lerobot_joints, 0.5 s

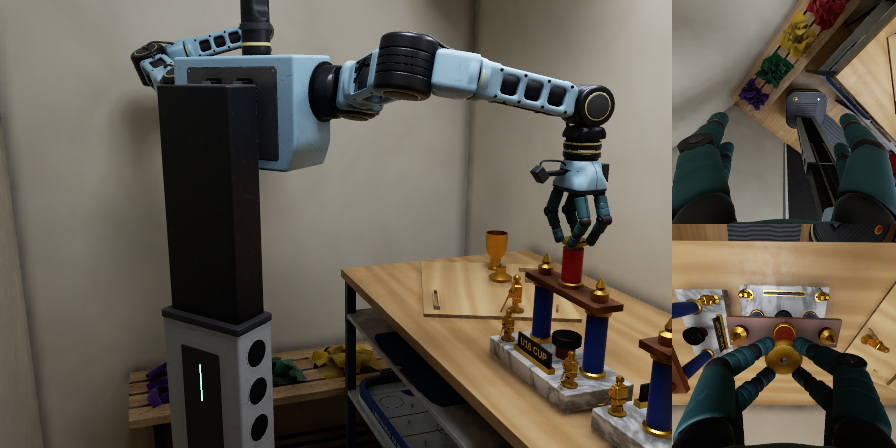R joints 76 141 -92 96 -80 77 84, 72 -666 257, 1 0 -100, 64 77 0, 18, tips 19 -17 130, 19 17 130, -19 17 130, -19 -17 130. L joints 116 66 -90 122 -68 105 -32, 368 241 420, 0 0 -100, 0 -100 0, 112, tips 19 66 131, 19 -66 131, -19 -66 131, -19 66 131. Torso joints 865. Base. Camera -1031 -885 534, 82 52 -23, 54 -84 -1
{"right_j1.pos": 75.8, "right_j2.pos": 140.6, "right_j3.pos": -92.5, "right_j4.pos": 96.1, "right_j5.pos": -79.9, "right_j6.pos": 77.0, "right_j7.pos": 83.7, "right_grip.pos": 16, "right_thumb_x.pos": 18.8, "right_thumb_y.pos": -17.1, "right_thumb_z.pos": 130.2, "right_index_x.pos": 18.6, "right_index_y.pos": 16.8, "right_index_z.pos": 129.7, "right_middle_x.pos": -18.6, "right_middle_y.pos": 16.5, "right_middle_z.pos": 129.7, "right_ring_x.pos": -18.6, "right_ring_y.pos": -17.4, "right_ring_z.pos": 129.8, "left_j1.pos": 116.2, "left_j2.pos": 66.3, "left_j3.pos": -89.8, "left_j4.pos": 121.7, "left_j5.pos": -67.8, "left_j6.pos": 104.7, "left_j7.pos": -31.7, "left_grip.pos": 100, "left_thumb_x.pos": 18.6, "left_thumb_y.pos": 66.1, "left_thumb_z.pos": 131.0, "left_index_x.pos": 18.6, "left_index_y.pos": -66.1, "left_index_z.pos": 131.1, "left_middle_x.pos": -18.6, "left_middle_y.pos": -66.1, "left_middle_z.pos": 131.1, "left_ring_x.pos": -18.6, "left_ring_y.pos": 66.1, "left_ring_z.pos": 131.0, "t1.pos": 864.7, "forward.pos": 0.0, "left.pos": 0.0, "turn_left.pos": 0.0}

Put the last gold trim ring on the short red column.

{"right_j1.pos": 75.9, "right_j2.pos": 140.4, "right_j3.pos": -93.5, "right_j4.pos": 96.1, "right_j5.pos": -80.1, "right_j6.pos": 76.2, "right_j7.pos": 83.8, "right_grip.pos": 3, "right_thumb_x.pos": 18.0, "right_thumb_y.pos": -13.1, "right_thumb_z.pos": 128.9, "right_index_x.pos": 19.6, "right_index_y.pos": 6.9, "right_index_z.pos": 125.8, "right_middle_x.pos": -17.6, "right_middle_y.pos": 9.3, "right_middle_z.pos": 128.0, "right_ring_x.pos": -17.6, "right_ring_y.pos": -6.3, "right_ring_z.pos": 125.6, "left_j1.pos": 116.2, "left_j2.pos": 66.3, "left_j3.pos": -89.8, "left_j4.pos": 121.7, "left_j5.pos": -67.8, "left_j6.pos": 104.7, "left_j7.pos": -31.6, "left_grip.pos": 100, "left_thumb_x.pos": 18.6, "left_thumb_y.pos": 66.1, "left_thumb_z.pos": 131.0, "left_index_x.pos": 18.6, "left_index_y.pos": -66.1, "left_index_z.pos": 131.1, "left_middle_x.pos": -18.6, "left_middle_y.pos": -66.1, "left_middle_z.pos": 131.1, "left_ring_x.pos": -18.6, "left_ring_y.pos": 66.1, "left_ring_z.pos": 131.0, "t1.pos": 864.7, "forward.pos": 0.1, "left.pos": 0.0, "turn_left.pos": 0.0}
